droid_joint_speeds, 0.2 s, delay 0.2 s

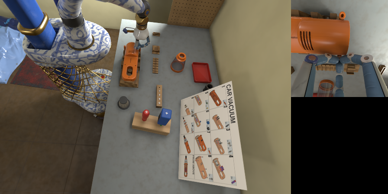R joints 58 38 71 123 -46 53 -22, 429 -6 864, 0 0 -100, 46 89 0, 4, tips 0 -11 132, 9 5 132, -9 4 132. Torso joints 470. Base. Camera 433 -708 1582, 6 44 -90, 100 4 8

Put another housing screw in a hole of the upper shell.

[0.00, 0.00, 0.00, 0.00, 0.00, 0.00, 0.00, 0.87, 0.000, -0.022, 0.000, 0.014, 0.007, 0.000, -0.017, 0.009, 0.005, 0.000, 0.000, 0.000, 0.00]
